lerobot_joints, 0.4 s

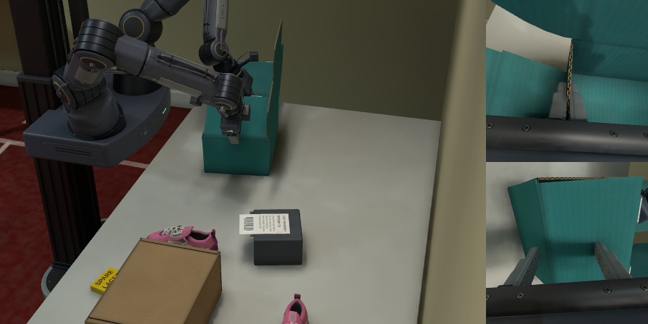R joints 33 40 38 94 -4 59 -7, 469 -137 151, -11 64 -76, -12 75 65, 75. L joints 1 44 26 126 -114 53 -56, 470 110 75, 59 11 -80, 18 -98 0, 2. Torso joints 491. Base. Camera 961 -1693 1046, -25 81 -53, 96 28 -2
{"right_j1.pos": 33.0, "right_j2.pos": 40.0, "right_j3.pos": 37.8, "right_j4.pos": 94.4, "right_j5.pos": -4.0, "right_j6.pos": 59.0, "right_j7.pos": -6.7, "right_grip.pos": 68, "left_j1.pos": 1.4, "left_j2.pos": 44.4, "left_j3.pos": 26.0, "left_j4.pos": 125.5, "left_j5.pos": -114.0, "left_j6.pos": 53.0, "left_j7.pos": -55.7, "left_grip.pos": 2, "t1.pos": 491.1, "forward.pos": 0.0, "left.pos": 0.0, "turn_left.pos": 0.0}

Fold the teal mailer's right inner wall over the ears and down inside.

{"right_j1.pos": 9.1, "right_j2.pos": 36.7, "right_j3.pos": 23.3, "right_j4.pos": 99.3, "right_j5.pos": -23.4, "right_j6.pos": 52.2, "right_j7.pos": 17.0, "right_grip.pos": 69, "left_j1.pos": 0.9, "left_j2.pos": 45.5, "left_j3.pos": 25.5, "left_j4.pos": 126.0, "left_j5.pos": -116.6, "left_j6.pos": 54.7, "left_j7.pos": -53.3, "left_grip.pos": 0, "t1.pos": 490.5, "forward.pos": 0.0, "left.pos": 0.0, "turn_left.pos": 0.0}
